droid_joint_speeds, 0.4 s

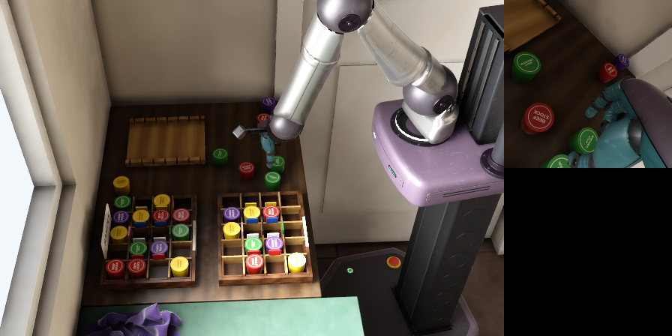R joints -7 42 -17 126 111 -28 -27, 382 -155 80, 1 0 -100, -3 -100 0, 31, tips 15 15 125, 15 79 126, 6 44 74, -10 40 66, -22 39 59. Torso joints 765. Base. Camera 687 1018 1287, -15 -68 -72, -98 22 0

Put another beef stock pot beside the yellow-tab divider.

[0.65, 0.09, -0.02, -0.29, 0.25, -0.02, -0.41, 0.67, 0.000, 0.000, 0.000, 0.000, 0.000, 0.000, 0.000, 0.000, 0.000, 0.000, 0.000, 0.000, 0.000, 0.000, 0.000, 0.000, 0.000, 0.000, 0.000]
